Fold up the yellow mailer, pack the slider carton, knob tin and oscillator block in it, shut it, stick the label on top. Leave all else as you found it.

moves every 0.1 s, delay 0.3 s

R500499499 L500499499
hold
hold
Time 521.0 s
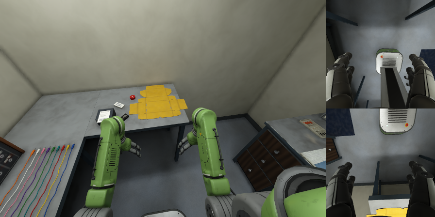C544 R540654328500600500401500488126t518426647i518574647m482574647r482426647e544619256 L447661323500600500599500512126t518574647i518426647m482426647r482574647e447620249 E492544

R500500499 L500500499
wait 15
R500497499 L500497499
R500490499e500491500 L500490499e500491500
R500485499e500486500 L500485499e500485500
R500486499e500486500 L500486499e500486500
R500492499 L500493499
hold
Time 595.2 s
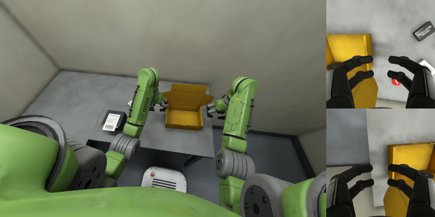C558 R574654332489599504402489513030t518477631i518523630m482522631r482477631e557611259 L490654345511599500402511513030t518523631i518477630m482478630r482523631e460622278 E510558

R499499498
hold
R500499498
hold
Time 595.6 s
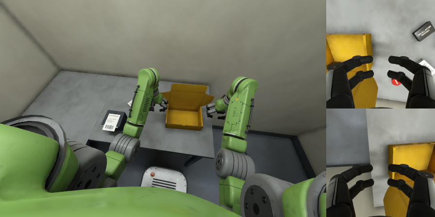C558 R574654332489599503402489513030t518477631i518523630m482522631r482477631e557611259 L490654345511599500402511513030t518523631i518477630m482478630r482523631e460622278 E510558

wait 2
Lt500503502i500497503m500496503r500503502
Lt500521509i500479511m500478511r500521510
Lt500550509i500449511m500449511r500551511
Lt500564498i500431498m500431498r500569498
Lt500556488i500441487m500440487r500560487
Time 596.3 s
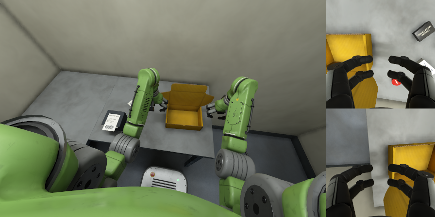C558 R574654332489599503402489513030t518477631i518523630m482522631r482477631e557611259 L490654345511599500402511513034t518525632i518475632m482476632r482525632e460622278 E510558

Lm500465485r500535485
Lt500514491i500486491
Lt500505497m500496497
hold
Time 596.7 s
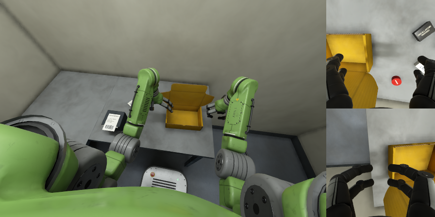C558 R574654332489599503402489513030t518477631i518523630m482522631r482477631e557611259 L490654345511599500402511513126t519593632i518406634m482405634r482595634e460622278 E510558

Rt500497502i500503502m500504502r500497502
Rt500479510i500521511m500522511r500479511
Rt500450509i500551511m500551511r500449511
Rt500434497i500569498m500569498r500431498
Rt500443486i500560487m500560487r500440487
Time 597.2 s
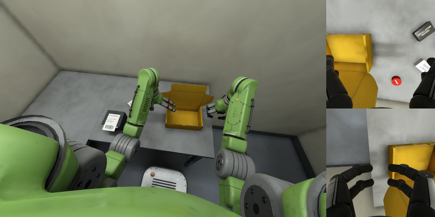C558 R574654332489599503402489513031t518477631i518523631m482523631r482477631e557611259 L490654345511599500402511513126t519601627i518397628m482398629r482602629e460622278 E510558

hold
hold
hold
Rt500498499m500501499
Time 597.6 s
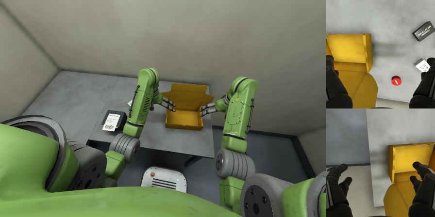C558 R574654332489599503402489513126t519420638i518579641m482579641r482421641e557611259 L490654345511599500402511513126t519601627i518397628m482398629r482602629e460622278 E510558

R501499499500492499500t500507506i500493504m500494503r500506503 L489502500500498502500t500494504i500507504m500507504r500493504
R504497499500478497500t500513511i500487508m500487508r500512507e501497504 L470507502500495506500t500488509i500513508m500513508r500487508
R506496499501469496500t500512510i500487508m500487508r500512507e501497505 L456510507500490508500t500489509i500513508m500513508r500487508
R506495499501465496500t500511509i500488508m500487508r500512508e501496504 L453509513500484507500t500489509i500512508m500512508r500488508
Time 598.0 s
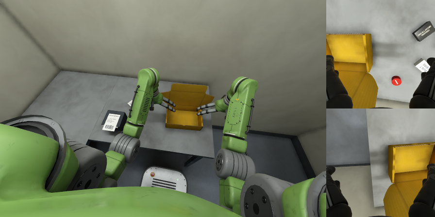C558 R574654332489599503402489513126t519400628i518602629m482602629r482398629e557611259 L490654345511599500402511513126t519601627i518397628m482398629r482602629e460622278 E510558

R506495500501465496500t500511508i500489508m500489508r500511508e501496505 L456506519500478505500t500489509i500511508m500511508r500489508
R507495503501465497500t500511507i500488508m500488508r500512508 L459503525500473502500t500488508i500512508m500512508r500488508
R509494507502465498500t500511505i500488507m500489507r500513507 L461501529500470501500t500488507i500513507m500512507r500488507
R510492513502465499500t500509503i500487505m500487505r500513505 L462500530500469501500t500489504i500513505m500513505r500487505
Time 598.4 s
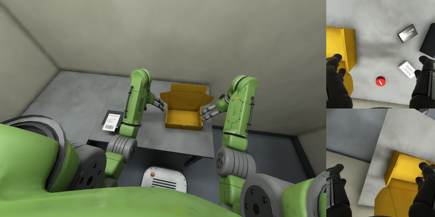C558 R577653332493600501404494472126t519413638i518589637m482589637r482410636e557609260 L474658348502600500400502498126t519589637i518411637m482411637r482588637e457623278 E510558

R511491521503466501500t500507502i500488503m500487503r500512503 L462500530500469501500t500491502i500512503m500512503r500487502
R513489530503466503500i500489501m500489501r500510501 L462499530501469500500t500494500i500510501m500511501r500489501
R514488537503465505500t500503500i500488500m500489500r500511500 L471503523501476500500t500497500i500512500m500512500r500488500
R515486542504466506500t500504500i500489500m500489500r500512500 L487510510501489501500t500497500i500512500m500511500r500489500
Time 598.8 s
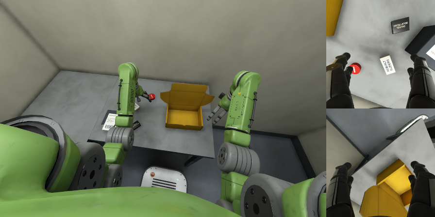C558 R581650335496600500432498427126t519426646i518575646m482576645r482425645e559605264 L456658361500600499410500456126t519575646i518425645m482425646r482575646e453623289 E510558

R513488533504474505500t500507500i500489500m500488500r500512500 L498511501t500494500i500512500m500511500r500489500
R506493514503488503500t500510500i500489500m500488500r500513500 Lt500490500i500512500m500511500r500489500
Rt500510500i500489500m500488500r500513501 Lt500490500i500512500m500511500r500489500
Rt500509499i500489500m500488500r500513500 Lt500490500i500512500m500511500r500489500
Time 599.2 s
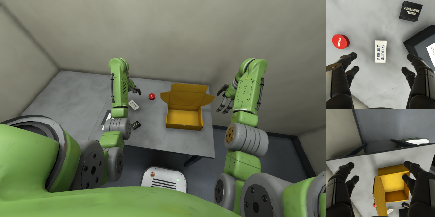C558 R586645348490600500472497404114t519431647i518562647m482562647r482437646e566595279 L445660370500600499430500429115t519569647i518438647m482438647r482561647e449624298 E510558

Rt500508499i500489500m500488500r500512500 L499499498t500491500i500505500m500505500r500496500
Rt500509500i500489500m500488500r500511500 Lt500491500i500505500m500505500r500495500
Rt500510500i500488500m500488500r500512500 Lt500491500i500503500m500504500r500496500
R501501501t500510500i500488500m500488500r500511500 L500499499t500490500
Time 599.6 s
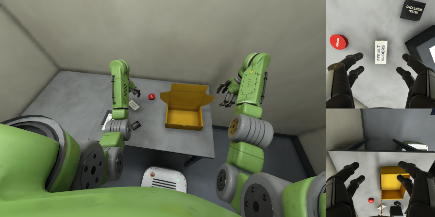C558 R588643354486599501489500401087t519444647i518547647m482547647r482454647e568593283 L444662370499600500430500429087t519556647i518453646m482453647r482547647e448625297 E510558

Rt500510500i500495500m500495500r500505500e502505505 Lt500494500i500513499m500512499r500488499e500479493
R500499499t500510500i500494500m500495500r500505500e501504502 L499498497t500501500i500501500m500501500r500499500e500473492
Rt500512500e500504503 L500498497t500499500
Rt500502500i500495499m500495499r500505499
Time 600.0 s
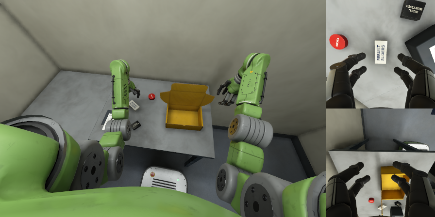C558 R588643355486599501489500401062t519456647i518534647m482533647r482467647e568593283 L444662370499600500430499429071t519545647i518458646m482458647r482542647e449625297 E510558

Rt500512497i500480494m500481494r500519494
Rt500504500i500499500m500500499r500501500 L500502500
Rt500509498i500492498m500492498r500508498 L500516500500500499500
Rt500499502i500509503m500510503r500490503 L500531501
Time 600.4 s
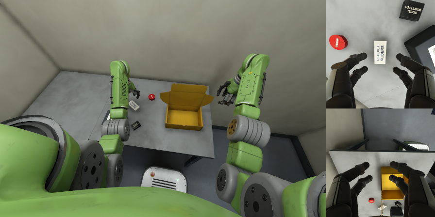C558 R588644355486599501489500401045t519467647i518529647m482528647r482472647e568596284 L444663370499600500430499429066t519542647i518460646m482460647r482540647e449620296 E510558

Rt500499501 L500536500
L500535499501500500500
L501531499
Ri500502500m500501500 L500524499
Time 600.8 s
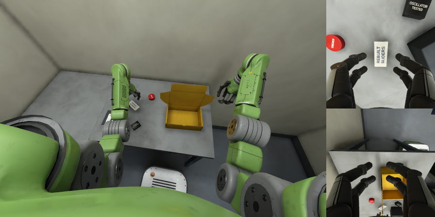C558 R588644355486599501489500401031t519474645i518521645m482521644r482480645e568595283 L444668370500600499430500429066t519542647i518459646m482459647r482540647e448623295 E510558

L500513499
hold
hold
Lt500497500i500503500m500503500r500497500
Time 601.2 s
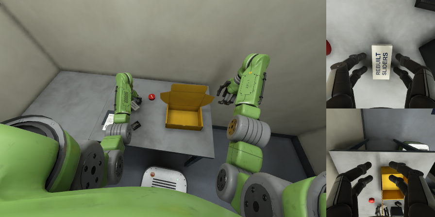C558 R588644355486599501489500401039t519472647i518527647m482528647r482472647e569595283 L445684371500600500430500429066t519542647i518459646m482459647r482540647e449628294 E510558

Lt500495500i500505500m500505500r500495500
Lt500495500
Lt500495500i500505500m500505500
Lt500495500i500505500m500505500r500495500
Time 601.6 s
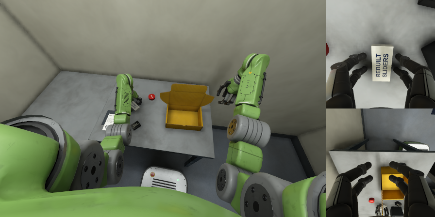C558 R588644355486599501489500401040t519472647i518528647m482528647r482472647e568595284 L444685371500600500430500429065t519541647i518460646m482459647r482541647e449628294 E510558

Lt500495500i500505500m500505500r500495500
Lt500495500i500505500m500505500r500495500
Lt500494500i500505500m500505500r500495500
Lt500494500i500505500m500505500r500495500
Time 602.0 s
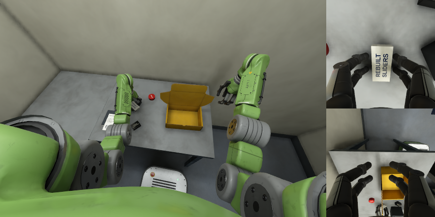C558 R588644355486599501489500401040t519472647i518528647m482528647r482472647e568595284 L444685371500600500430500429052t519534647i518466647m482464647r482538647e449628294 E510558

Lt500494500i500505500m500505500r500495500
Lt500499500i500501500m500506500r500495500
Lm500506500r500495500
Lm500506500r500495500
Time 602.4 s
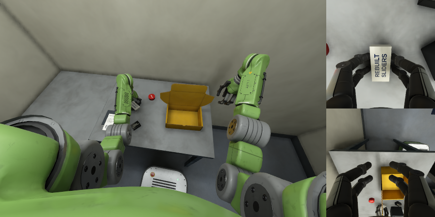C558 R588644355486599501489500401040t519472647i518528647m482528647r482472647e568595284 L444685371500600500430500429042t519528647i518470647m482467647r482536647e449628294 E510558

Lm500506500r500495500
Lr500495500
Lm500501500r500494500
Lm500501499r500498499
